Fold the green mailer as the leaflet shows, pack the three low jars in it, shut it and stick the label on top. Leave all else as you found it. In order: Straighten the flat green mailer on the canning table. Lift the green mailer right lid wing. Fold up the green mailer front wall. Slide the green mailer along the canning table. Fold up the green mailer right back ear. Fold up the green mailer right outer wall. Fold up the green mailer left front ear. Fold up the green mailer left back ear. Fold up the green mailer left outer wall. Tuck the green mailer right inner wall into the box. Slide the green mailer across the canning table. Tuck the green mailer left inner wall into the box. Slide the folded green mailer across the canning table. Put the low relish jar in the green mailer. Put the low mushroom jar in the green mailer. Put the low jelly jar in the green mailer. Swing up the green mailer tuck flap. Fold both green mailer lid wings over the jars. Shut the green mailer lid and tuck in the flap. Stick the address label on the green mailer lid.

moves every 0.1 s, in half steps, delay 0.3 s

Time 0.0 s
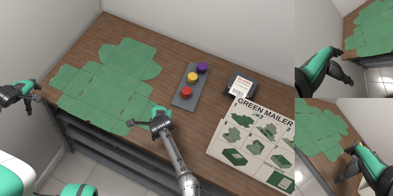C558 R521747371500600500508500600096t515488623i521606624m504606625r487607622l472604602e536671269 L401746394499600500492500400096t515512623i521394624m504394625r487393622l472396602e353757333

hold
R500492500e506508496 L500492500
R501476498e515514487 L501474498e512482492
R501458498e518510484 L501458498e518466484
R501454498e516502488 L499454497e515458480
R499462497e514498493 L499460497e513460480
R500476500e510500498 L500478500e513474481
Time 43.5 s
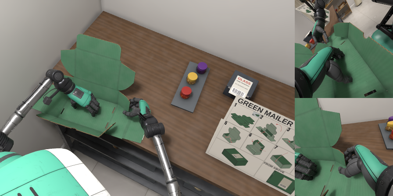C558 R492770401429564529538500593031t515524624i521572626m504570625r487570622l472572609e540748281 L445781401500600501407500536078t514502624i520408625m504410625r487406621l473407608e380738343

R460498491
R460498497e486504507
R460494506
R463496514
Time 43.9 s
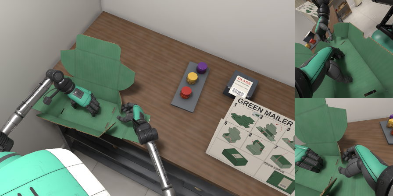C558 R485770396429564529538500592030t515524624i521569625m504570625r487570622l472572609e537751278 L445781401500600501407500536078t514502624i520408625m504410625r487406621l473407608e380738343

R464498521
R472496525
R487494520
R504492515i501501501
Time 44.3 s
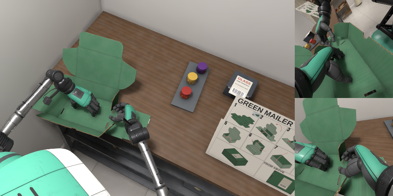C558 R477769397429564529538500593029t515524624i521568625m504570625r487570622l472572609e533751282 L445781401500600501407500536078t514502624i520408625m504410625r487406621l473407608e380738343

R531488509
R550484505i501502501
R561480510495502496500
R564476519492504492500i500502500
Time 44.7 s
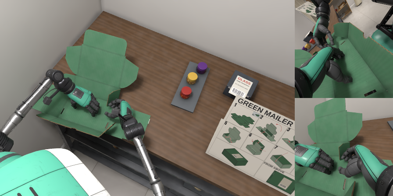C558 R474768400429564529538500593029t515524624i521567625m504570625r487570622l472572609e531750284 L445781401500600501407500536078t514502624i520408625m504410625r487406621l473407608e380738343

R562468534486508487500i499501500
R556464542481510483500
R533472530486506487500
R512490512493502495500
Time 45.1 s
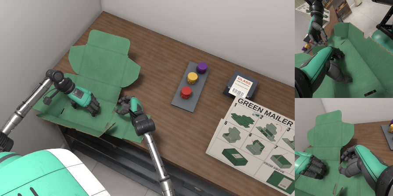C558 R488763403432568528540502592030t515524624i522570626m504570625r487570622l472572609e538745288 L445781401500600501407500536078t514502624i520408625m504410625r487406621l473407608e380738343

hold
hold
hold
hold
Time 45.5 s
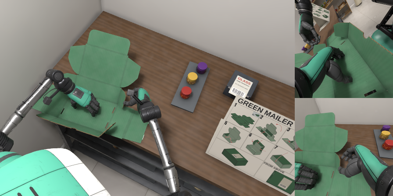C558 R494758407438574525544506590030t515524624i521570626m504570625r487570622l472572609e538741293 L445781401500600501407500536078t514502624i521408625m504410625r487406621l473407608e380738343

R537482486507506494500t500494500i500505499m500506500r500506500l500506500 L509520491
R577460469513510490500t500488500i500511499m500511500r500511500l501509500e553504454 L520520485
R593458453518510488500t500485500i500515500m500515500r500512500l500514500e563506436 L534518478498504504500
R590468444519512487500r500510499e556512422 L544518474498506504500
R585484431520514485500e549518408 L550520470498506504500
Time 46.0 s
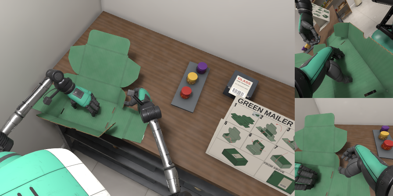C558 R497757406440575527545504589032t515523624i521571626m504571625r487572622l472574609e540741291 L445781401500600501407500536078t514503624i520409625m504411625r487406621l473407608e380738343

R579492421522514486500 L556520468498506504500
R567502412522516486500r500501500 L562520464499506502500
R559508406520518485500 L565520461501506503500
R551514400518520484500 L569518458500506504500
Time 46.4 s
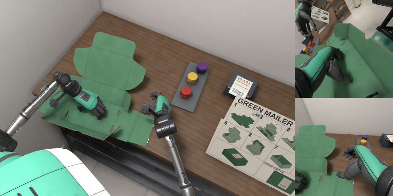C558 R519749393452575546554484582062t515509624i521586626m504586625r487586621l472588609e555745269 L454781396500600500408500539077t515503624i521411626m504410625r487406621l473407608e384740344

R547520398516522483500 L571520459498506504500
R543526399514524484500e478504377 L572520460498508504500
R540530400512526483500e464500379 L572520460501508503500
R539536401510530483500e446500384 L571520459501506503500
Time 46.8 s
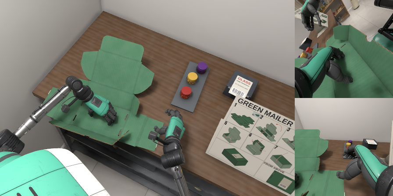C558 R531750375466572561562468572062t515508624i521586626m504586625r487586621l472588609e557747249 L466781390500600501409500542077t515502624i521411626m504410625r487406621l473407608e389742344

R539538401507532484500 L568520460498506504500
R536542402505534483500 L564520463498506504500
R536542402502536481500 L558520467501506503500
R535542402501538478500e403484422 L550520470501506503500
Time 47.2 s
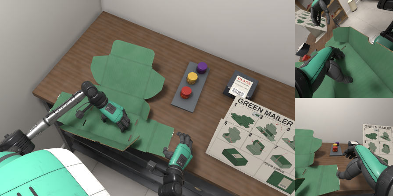C558 R541756354489568572569453555062t515508624i521586626m504586625r487586621l472588609e550748223 L481781382501600501411500546078t515503624i521411626m504411625r487406621l473407608e397744345

R532538407499536478500e418478438 L545520472
R520526441498522486500e448486464 L538520478
Re479498488 L529520484500502504500
L515520491
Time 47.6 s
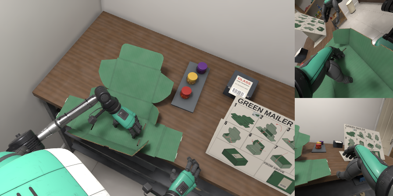C558 R550763333517565574574442534062t515508624i521586626m504586625r487586621l472588609e531746203 L492781376501600500413501550078t515504624i521410626m504411625r487406621l473407608e406745345

R504504502500502500500 L502522496
L496522498
hold
hold
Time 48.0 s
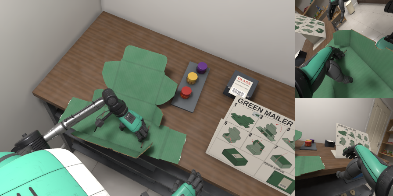C558 R553766325528564571573437528062t515508624i521586626m504586625r487586621l472588609e525744198 L498781373500600500414500551078t515503624i521409625m504411625r487406621l473407608e410746346

R501502503
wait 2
R504500502
hold
R504502502
hold
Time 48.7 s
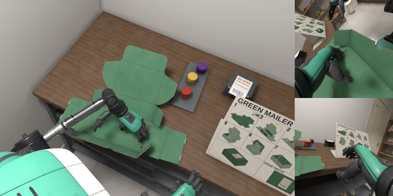C558 R553767325529564571573437527062t515508624i521586626m504586625r487586621l472588609e524744198 L498781373500600501414500551078t515503624i521408625m504410625r487406621l473407608e410746346

hold
hold
R498500539481488503500e539514530 L498520499
R497500575463476505500e586524568 L498516499
R497500591456470507500e607522593 L501512498
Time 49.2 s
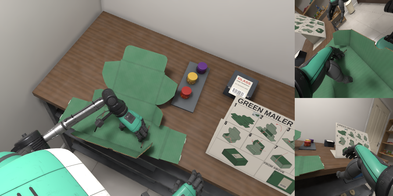C558 R553767325529564571573437527062t515508624i521586626m504586625r487586621l472588609e524744198 L498781373500600501414500551079t515502624i521408625m504410625r487406621l473407608e410746346

R495504590454470506500e605514610 L501510498
R494504589452470505500
R494504589454470506500
R494506589453470508500
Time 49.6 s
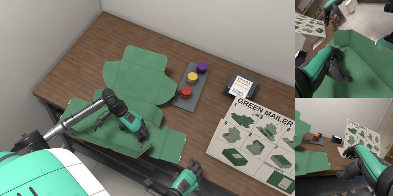C558 R552768339516581556568450553062t515508624i521586626m504586625r487586621l472588609e544749217 L498781373500600500414500551078t515502624i521407625m504410625r487406621l473407608e410746346

R495506592453470508500
R495506592456470507500
R492508588456470507500
R492512577463474505500
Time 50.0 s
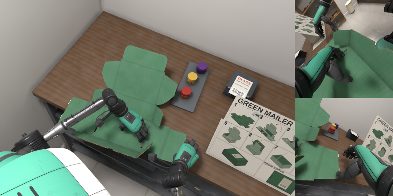C558 R549770357503596527555476580062t515508624i521586626m504586625r487586621l472588609e555749246 L498781373500600501414500551078t515501624i521407625m504410625r487406621l473407608e410746345

R492514562472480505500
R495522535481488503500
R496526514491494500500 L499508497
R497524497
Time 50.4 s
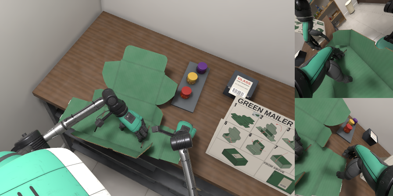C558 R547772373496600496537505593062t515508624i521586626m504586625r487586621l472588609e554744272 L498781373500600500414500551078t515501624i521407625m504410625r487406621l473407608e410746345

R497516488
R495508481
R493504475
R492504473
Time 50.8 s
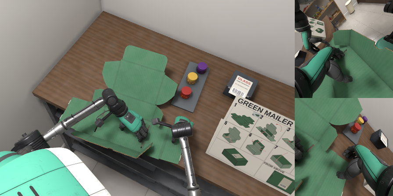C558 R546776375496599489533511594062t515508624i521586626m504586625r487586621l472588609e553744274 L498781373500600500414500551078t515501624i521407625m504410625r487406621l473407608e410746346

R493504471i500498500m500499500
R493502471
R492502473i500496500m500496500
R494494480m501495500
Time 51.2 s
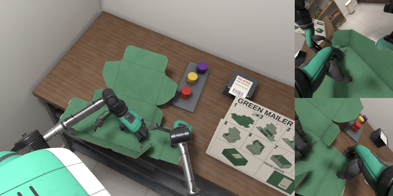C558 R545776370497600491533510594065t515508624i521588625m504588625r487586621l472588609e554745268 L498781373500600500414500551078t515501624i521407625m505409625r487406621l473407608e410746345

R496486489m501495500
R498474499i501496500m501495500
R500470504
R500480504i500501500m500498500 Lt501498500
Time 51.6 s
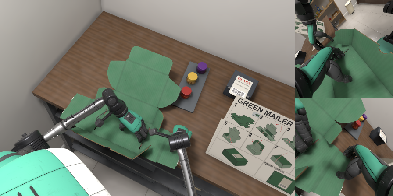C558 R544776365497599490534510594064t515508624i521587625m504588625r487586621l472588609e555746265 L498781373500600500414500551078t514501624i521407625m505409625r487406621l473407608e410746345

Rm500501500 Li500501500
Rm500502500 Lt501498500
Ri500501500
hold
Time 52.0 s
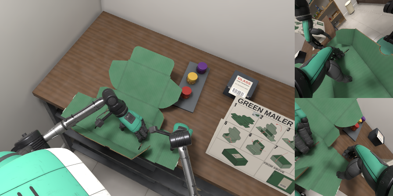C558 R543771365496599490533511594060t515508624i521584625m504583625r487586621l472588609e555745267 L498781373500600500414500551078t514500624i521407625m505407625r487406621l473407608e410746345

hold
R500498500 Lt501499500
Li500499500
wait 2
R497498477518512499500 L497496503
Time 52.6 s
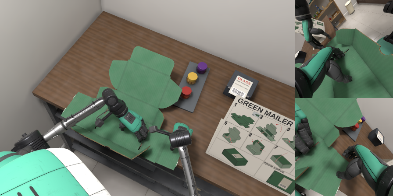C558 R543771365496599490533511594062t515508624i521585625m504585625r487586621l472588609e555745267 L498781373500600500414500551077t514500624i521408625m505407625r487406621l473407608e410746345

R495494452537522496500 L490482509499496502500
R494492438544526495500 L478478516500492500500t500501500
R492490440544526495500e494510390 L467482525500490500500
R491492441542528494500e486506393 L457492533499486502500
R492494444542528494500 L452498540499484502500
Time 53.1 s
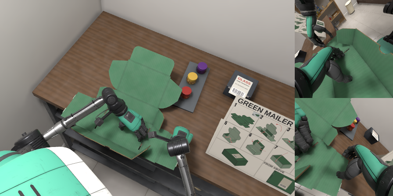C558 R543770360498600507543494590062t515508624i521585625m504585625r487586621l472588609e555748251 L497778374500600500413500549077t515499624i521407625m504407626r487406621l473407608e408745346

R492496444544528495500 L454502539500484500500
R490496443544526495500 L461504533500486500500t500499500
R490498443544526495500 L473510521499492502500
R489500445542528494500e430500421 L486514511499496502500
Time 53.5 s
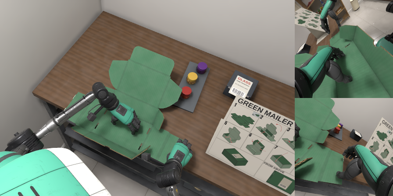C558 R542768349506592538559466573062t515508624i521585625m504585625r487586621l472588609e550749229 L487777382499600500408499540078t515500624i521407625m504407626r487406621l473407608e401744346

R491502446542528494500e430496432 L496520505
R491502450539526495500e435496445 L499522502
R492502468526516496500 L500522500
L498526499
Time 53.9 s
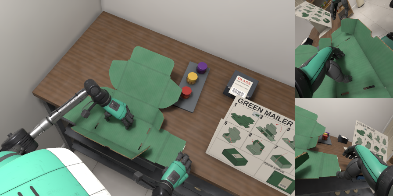C558 R542767339517578560569447549062t515508624i521585625m504585625r487586621l472588609e540750215 L482779385499600499406499535078t515499624i521407625m504407626r487406621l473407608e399744346

L498528499m499499500
L497528501499500502500m499498501
Lt500499501
Lm499497502
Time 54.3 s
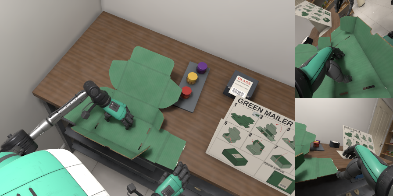C558 R541766332527564572572437529062t515508624i521585625m504585625r487586621l472588609e531749207 L482781386500600500406500535078t515500624i521407625m504408625r487406621l473407608e399744345

hold
Lm499496501
hold
R501500507 Lm499495502
Lt500499500m499495502
